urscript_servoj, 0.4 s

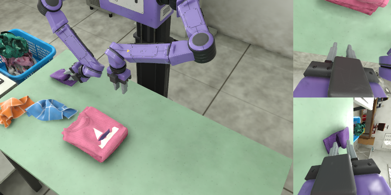R joints 84 3 46 87 -58 -127 129, 414 -174 855, 11 -83 -55, 7 -54 84, 29. L joints 81 50 77 121 -78 -91 101, 391 145 922, 0 0 -100, 0 -100 0, 32. Torso joints 842. Base. Camera 1020 705 1835, -54 -36 -76, -55 84 0
servoj([1.4632, 0.0458, 0.8015, 1.5151, -1.0056, -2.2229, 2.2549]) # right
rq_move(177) # right
servoj([1.4050, 0.8665, 1.3517, 2.1139, -1.3698, -1.5939, 1.7683]) # left
rq_move(167) # left
set_torso([0.842])
set_base([0.000, 0.000, 0.0000])

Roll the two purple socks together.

servoj([1.5262, 0.3092, 0.9634, 1.7232, -1.1311, -2.0667, 2.1657]) # right
rq_move(161) # right
servoj([1.4016, 0.8657, 1.3505, 2.1119, -1.3749, -1.5908, 1.7670]) # left
set_torso([0.844])
set_base([0.000, 0.000, -0.0003])
